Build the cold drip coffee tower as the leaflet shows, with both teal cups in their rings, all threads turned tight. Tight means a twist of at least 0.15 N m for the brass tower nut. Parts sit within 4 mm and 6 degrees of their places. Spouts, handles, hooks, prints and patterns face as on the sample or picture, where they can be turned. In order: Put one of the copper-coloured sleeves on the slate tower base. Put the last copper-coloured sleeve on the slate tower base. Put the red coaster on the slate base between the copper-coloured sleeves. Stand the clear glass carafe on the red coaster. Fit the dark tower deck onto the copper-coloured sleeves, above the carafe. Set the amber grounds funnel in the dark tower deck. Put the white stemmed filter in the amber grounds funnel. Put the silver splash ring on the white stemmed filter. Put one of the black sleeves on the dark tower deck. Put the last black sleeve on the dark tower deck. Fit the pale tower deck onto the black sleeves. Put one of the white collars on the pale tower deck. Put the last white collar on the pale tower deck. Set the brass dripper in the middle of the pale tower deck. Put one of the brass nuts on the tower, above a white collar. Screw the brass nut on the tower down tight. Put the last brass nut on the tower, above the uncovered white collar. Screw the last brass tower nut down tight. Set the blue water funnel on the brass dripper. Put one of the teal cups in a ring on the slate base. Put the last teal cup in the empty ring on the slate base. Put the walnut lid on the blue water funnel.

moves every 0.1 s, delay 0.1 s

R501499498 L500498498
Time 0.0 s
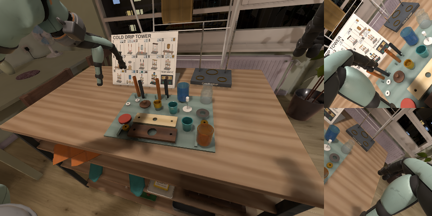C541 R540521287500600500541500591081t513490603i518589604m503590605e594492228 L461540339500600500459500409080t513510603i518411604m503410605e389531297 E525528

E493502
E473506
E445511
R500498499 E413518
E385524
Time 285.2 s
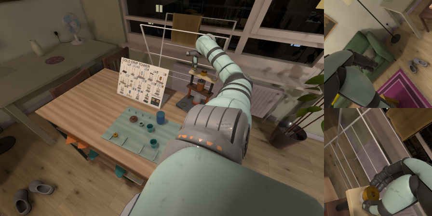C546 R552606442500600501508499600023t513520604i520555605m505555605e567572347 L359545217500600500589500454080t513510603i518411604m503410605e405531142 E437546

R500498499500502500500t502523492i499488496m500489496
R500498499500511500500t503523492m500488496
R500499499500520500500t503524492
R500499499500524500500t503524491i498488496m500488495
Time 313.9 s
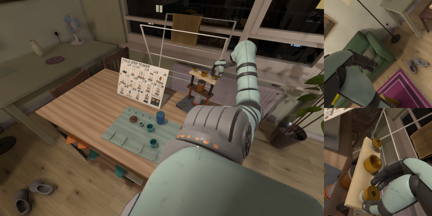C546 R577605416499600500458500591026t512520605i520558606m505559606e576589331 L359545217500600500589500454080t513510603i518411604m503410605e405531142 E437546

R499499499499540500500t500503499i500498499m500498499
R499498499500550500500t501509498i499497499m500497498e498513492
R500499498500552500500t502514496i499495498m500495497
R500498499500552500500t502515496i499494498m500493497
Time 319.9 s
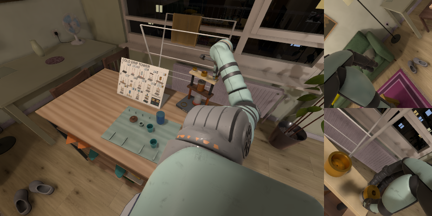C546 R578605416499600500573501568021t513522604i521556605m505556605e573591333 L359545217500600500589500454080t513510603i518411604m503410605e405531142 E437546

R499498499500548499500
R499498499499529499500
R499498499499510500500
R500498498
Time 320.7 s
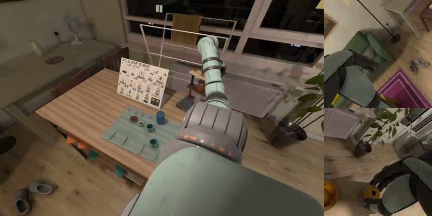C546 R578606416500600500600500509021t513522604i520556605m505556605e554593346 L359545217500600500589500454080t513510603i518411604m503410605e405531142 E437546

R500498499500481500500t500499500i500501500m500501500
R500498499500460500500t500498500i500502500m500502500e549497470
R500498498500450500500t500498500i500502500m500502500
R501498498500448501500t500497500i500503500m500502500
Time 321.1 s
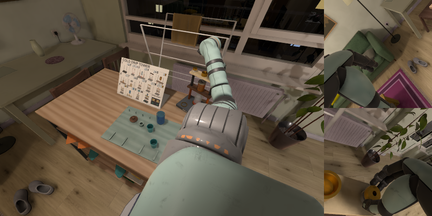C546 R578605416500600500593500536025t513520604i520558605m505558606e565592340 L359545217500600500589500454080t513510603i518411604m503410605e405531142 E437546

R501498498500448501500t500498500
R500498499500448501500t500499500
R500498500500448501500
R500498500500448500500
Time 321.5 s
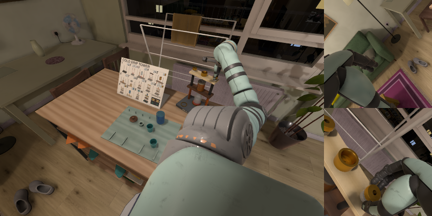C546 R577605416500600499541501591030t513518604i520560605m505560606e579589328 L359545217500600500589500454080t513510603i518411604m503410605e405531143 E437546

R500498500501448501500e501495503
R500498500501452501500t500502500i500497500m500496499
R500498500501469500500t500504500i500495500m500494499
R500498499500490500500t500504500i500494500
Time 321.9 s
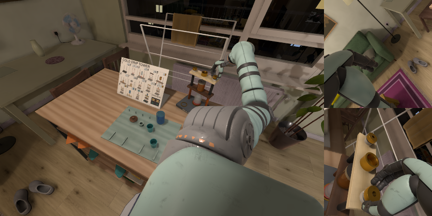C546 R577605416500600499466501594029t513518604i520560605m505560605e581586328 L359545217500600500589500454080t513510603i518411604m503410605e405531142 E437546

R500498499500517500500t500499500i500494500m500495500
R500498499500540500500i499494500m500501500e503509487
R500498498500550500500t500505499i499498499m500499499
R500498498500552500500t501511498i499496498m500496498e498504499
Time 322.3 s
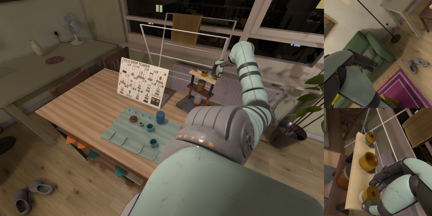C546 R578605416500600499484501599024t513519604i521554606m505556606e581587326 L359545217500600500589500454080t513510603i518411604m503410605e405531142 E437546

R500499498500551500500t501514497i499494498m500493498
R500498499501551500500i498492498
R500498499500552499500
R500498499500552499500m500493497e467506531
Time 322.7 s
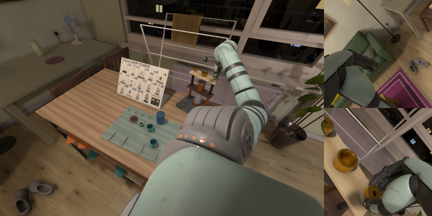C546 R578605416499600500559501581021t513522604i521555606m505557605e579588329 L359545217500600500589500454080t513510603i518411604m503410605e405531142 E437546

R500498499500552500500
R500498498500548500500t500508498i499494498m500495498
R499498498500531499500t500503500i500498500m500499500
R499498498500510499500t500499500i500501500m500501500
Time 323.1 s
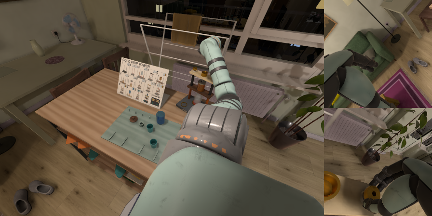C546 R578606416499600500598501518021t513522604i520555606m505556605e562591343 L359545217500600500589500454080t513510603i518411604m503410605e405531142 E437546

R500498497500483500500i500502500m500501500
R501498497500460501500t501498500i500502500m500501500
R501498498500450501500t500497500i500502500m500502500
R500499499500448501500
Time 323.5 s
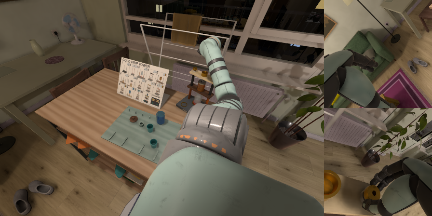C546 R578605416500600500593500536025t513520604i520558606m505558605e568590339 L359545216500600500589500454080t513510603i518411604m503410605e405531142 E437546

R500498499500448501500t500499500
R499498500500448500500t500501500i500501500
R499498500500448500500t500501500
R500498500500448501500i500502500
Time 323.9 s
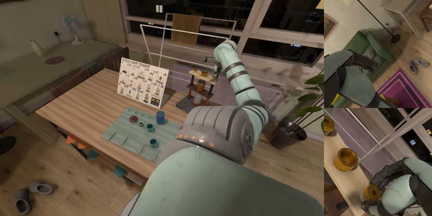C546 R577606416500600499549501587029t513518604i520559606m505560605e580587327 L359545217500600500589500454080t513510603i518411604m503410605e405531143 E437546

R501498500501448501500
R501497500501452501500t499502500i500494499m500497500e495494511
R500497500501468501500t499504500i500493499m500495500
R499498500501489501500t499504500i499493500m500495500
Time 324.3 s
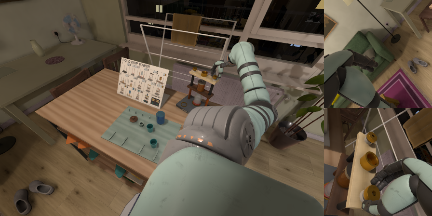C546 R578606416501600499474501597029t513519604i520561606m505560605e582585327 L359545217500600500589500454080t513510603i518411604m503410605e405531142 E437546

R499499499500518500500t500499500i499500500m500495500
R500499498499541500500t500503499i499499499m500499499
R500499498500550500500t501509498i499496499m500497498e504505491
R500499498500551500500t501514497i499493498m500494497
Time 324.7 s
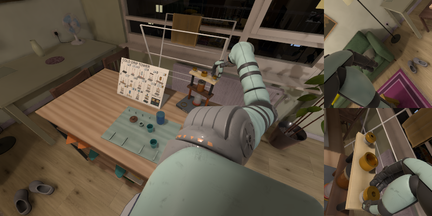C546 R578606416500600499485501599024t513520604i520556605m505557606e583585325 L359545217500600500589500454080t513510603i518411604m503410605e405531142 E437546

R500498499501552500500m500492497
R500498499501552499500i499492498e487500518
R500498499500552499500
R500498499500552500500
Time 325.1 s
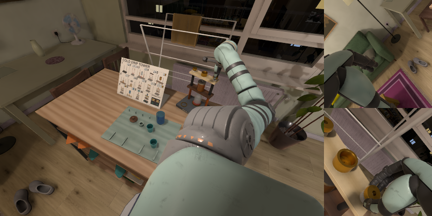C546 R578606416499600500558501581021t513522604i520556605m505557605e580586328 L359545217500600500589500454080t513510603i518411604m503410605e405531142 E437546

R500498499500552500500
R500498498500548499500
R499498498499530498500
R499498498499511499500
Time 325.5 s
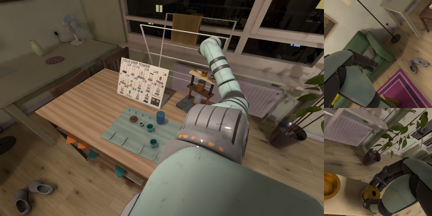C546 R578606416499600501598501518021t513522604i520555605m505556605e566588342 L359545217500600500589500454080t513510603i518411604m503410605e405531142 E437546

hold
hold
R500498498500501500500t501509498i499495499m500495499
R499498498500500500500t500503499i500498499m500498499
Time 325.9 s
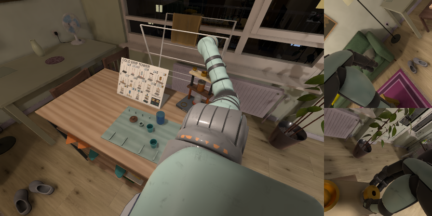C546 R578606416500600500600500509021t513522604i520555605m505556605e562588344 L359545216500600500589500454080t513510603i518411604m503410605e405531142 E437546

R499498498500481500500t500499500i500501500m500501500
R500498499500460500500i500501500
R500498498500450500500t500498500i500501500m500501500
R500498498500448501500t500497500i500502500m500502500
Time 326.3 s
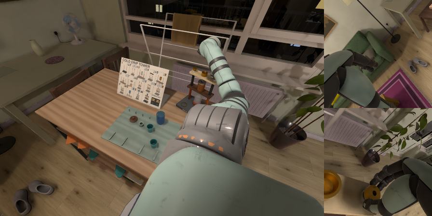C546 R578606416500600500593500536024t513521604i520557606m505558605e571586338 L359545216500600500589500454080t513510603i518411604m503410605e405531142 E437546

R500498499500448501500
R500498500500448501500
R500498500500448500500i500501500
R499497500501448500500
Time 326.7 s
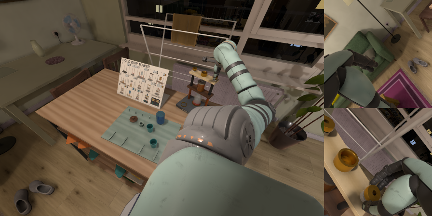C546 R577606416500600499541501591029t513519604i520559606m505560605e582585327 L359545217500600500589500454080t513510603i518411604m503410605e405531143 E437546

R500498500501448501500e499499503
R500498500501452501500t500503500i499496500m500497500
R500498500501468501500t500505500i499494500m500495500
R500498500500489500500i500494500m500495500
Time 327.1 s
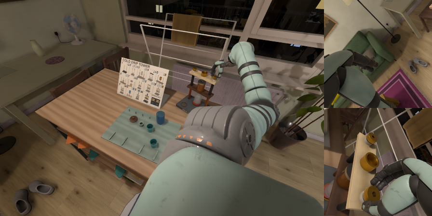C546 R577605416500600500466500594028t513519604i520559606m505560605e583584327 L359545217500600500589500454080t513510603i518411604m503410605e405531142 E437546

R500499499499518500500t500499500i500494500m500494500
R499498499500541500500t499502499i500498499m500499499e506506487
R500499498500550499500t500508498i499497498m500497498
R500499498500551500500t502513497i499495498m500495497e500501499
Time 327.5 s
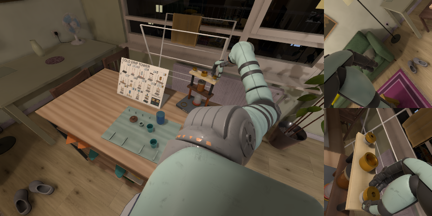C546 R577605416499600499485501599024t512519604i520554606m505556606e584584325 L359545217500600500589500454080t513510603i518411604m503410605e405531142 E437546

R500498499501552500500t503514497i499493498m500492497
R500498499500552499500i499492498
R499498499500552499500t502512497
R499498499500552499500
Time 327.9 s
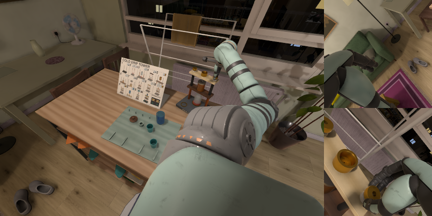C546 R577606416499600499559501581021t513522604i521555605m506557605e582583328 L359545217500600500589500454080t513510603i518411604m503410605e405531142 E437546

R499498499500552499500
R499497499500548499500t501509498i499494498m499494498
R499497499500531499500t500503500i499498500m500498500
R499497498500510499500t500499500i500501500m500501500
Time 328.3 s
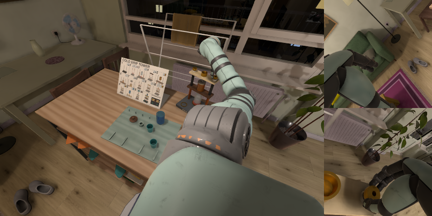C546 R578606416499600500598501518021t513522604i521554605m506557605e569583341 L359545217500600500589500454080t513510603i518411604m503410605e405531142 E437546

R499498498500483500500i500501500m500501500
R500498498500460500500t501498500i500502500m500501500
R500498498500450500500t500497500i500502500m500501500
R500498498500449501500t500498500
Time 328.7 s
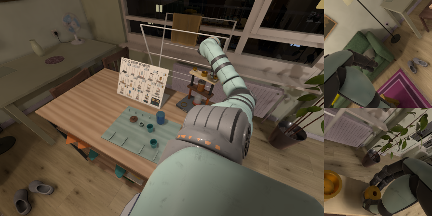C546 R578606416500600500593500537025t513521604i521557606m505559606e574583337 L359545216500600500589500454080t513510603i518411604m503410605e405531142 E437546

R500498499500449501500
R500498500500448500500m500501499
R500499500500448500500
R500499499500449501500i500502500
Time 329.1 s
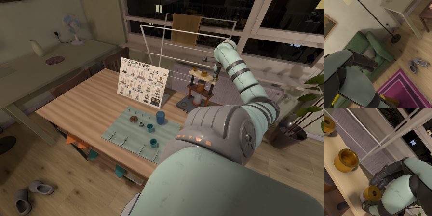C546 R577605416500600499540501592028t513519604i521559606m505560605e584583326 L359545217500600500589500454080t513510603i518411604m503410605e405531143 E437546

R500498499500449501500e498501503
R500498500501452501500t500502500i499495499m500498500
R500498500501468501500t500504500i499493499m500496500
R500498500500489500500i499494500
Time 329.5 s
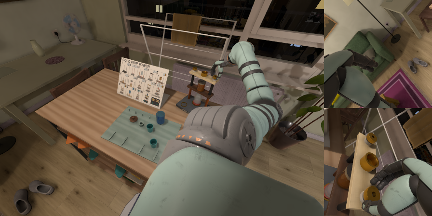C546 R577605416500600500466500594028t513519604i521559606m505561605e584582326 L359545217500600500589500454080t513510603i518411604m503410605e405531143 E437546

R500499499500518499500t499499500i500500501m500496500
R500499499500541499500i500501500m500496500e507504486
R499499499500549500500t500501500i500499499m500501500
R499498499500551500500t500506499i499495499m500498499
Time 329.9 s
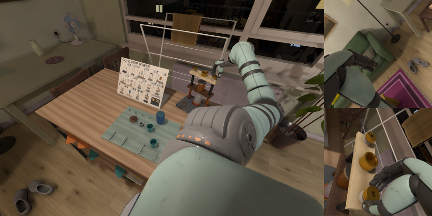C546 R578605416500600499476501597025t513519604i520556606m505557605e585582324 L359545217500600500589500454080t513510603i518411604m503410605e405531142 E437546

R500498499500552500500t501512497i499492498m500496498e495497510
R500498499501552500500t501514497i499491498m499493498
R500498499501552500500t501512497
R500498498500551500500
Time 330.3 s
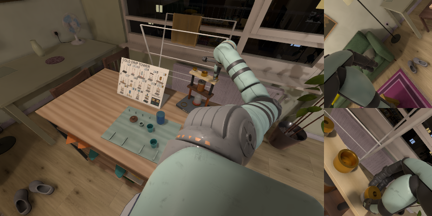C546 R577606416500600500559501581021t513522604i521554605m505557605e583581328 L359545217500600500589500454080t513510603i518411604m503410605e405531142 E437546

R500498498500552500500
R500498498500548500500
R500497498500529500500
R499497498500510500500
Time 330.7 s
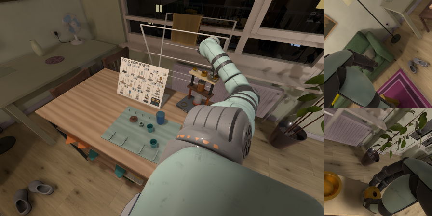C546 R578606416500600500598500518021t513523604i521554606m505557605e572580341 L359545217500600500589500454080t513510603i518411604m503410605e405531142 E437546

Rt500509498i498493498m500494498
Rt500507498i498494498m501495498
R500498497500501500500t500506499i499495499m500496499
R499498498500502500500t500502500i500498500m500499500
